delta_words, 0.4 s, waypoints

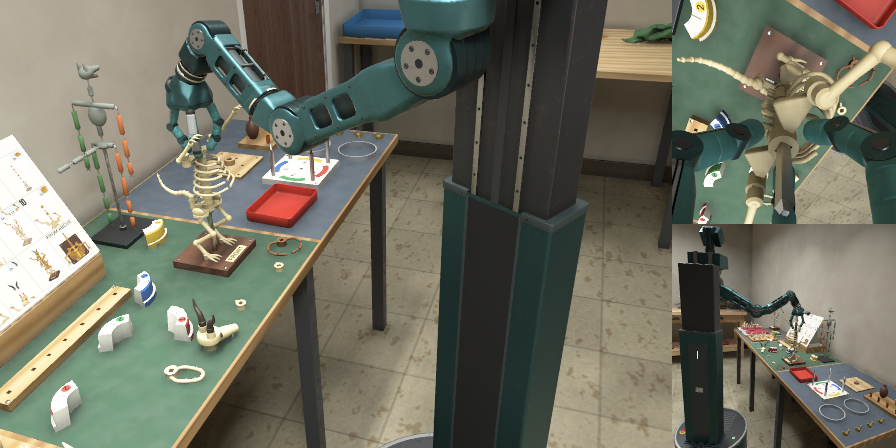R -316 537 1277, 2 100 -2, 93 -2 -37, 36, tips 0 -26 153, 23 13 153, -22 13 152. Base. Camera 1592, -2 50 87, 100 4 0

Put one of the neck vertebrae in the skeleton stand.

R up 22 open 1t500500500i500501500m499500500 B500500500
